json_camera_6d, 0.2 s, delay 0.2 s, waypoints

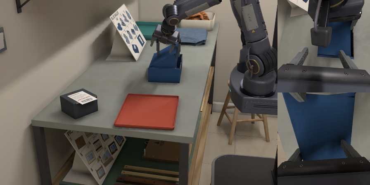R 156 -202 1930, 1 92 40, -99 -5 16, 96. L 112 -223 1808, -18 53 83, 93 36 -3, 88. Base. Camera 1540, -2 -91 -40
{"right": {"position": [0.156, -0.202, 1.930], "rotation": [-0.169, 0.396, -0.903, -0.986, -0.054, 0.160], "gripper": 0.096}, "left": {"position": [0.112, -0.223, 1.808], "rotation": [0.312, -0.768, 0.559, 0.933, 0.358, -0.029], "gripper": 0.088}, "base": [0.000, 0.000, 0.000]}

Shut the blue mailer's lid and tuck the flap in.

{"right": {"position": [0.162, -0.192, 1.934], "rotation": [-0.169, 0.402, -0.900, -0.983, -0.138, 0.123], "gripper": 0.095}, "left": {"position": [0.115, -0.220, 1.833], "rotation": [0.238, -0.748, 0.619, 0.967, 0.242, -0.080], "gripper": 0.088}, "base": [0.000, 0.000, 0.000]}
